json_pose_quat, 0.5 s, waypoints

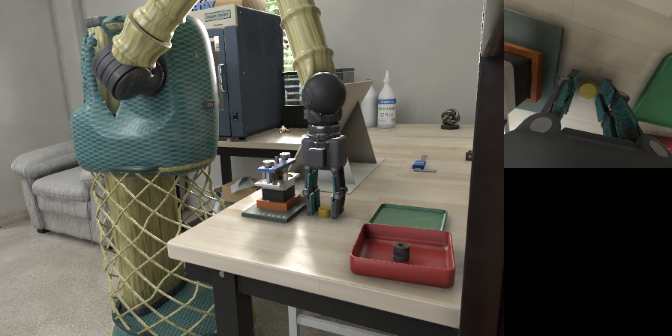R 668 -283 783, 0 0 -100, 100 -5 0, 40. Camera 902 -1020 1054, -47 85 -23, 88 47 -6
{"arm": {"position": [0.668, -0.283, 0.783], "rotation": [0.000, 0.725, 0.688, -0.001], "gripper": 0.040}}

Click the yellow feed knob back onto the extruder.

{"arm": {"rotation": [0.001, 0.726, 0.688, 0.000], "gripper": 0.000}}
